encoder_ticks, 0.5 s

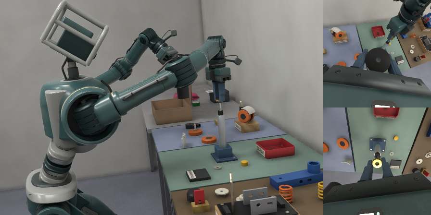R joints 110 12 -94 57 -73 100 -140, 559 -73 246, 0 1 -100, 11 -99 -1, 25. L joints 103 42 -64 109 87 -81 33, 483 85 357, 56 -44 -70, -62 -79 1, 52. Torso joints 267. Base. Camera -45 -1345 539, 27 94 -21, 95 -30 -11
3298,2182,974,2696,1216,3183,453,25,3219,2527,1320,3293,3041,1131,2423,52,267,0,0,2048

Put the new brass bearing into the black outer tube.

3269,2201,965,2737,1200,3148,470,0,3222,2527,1322,3293,3044,1128,2423,42,267,0,0,2048
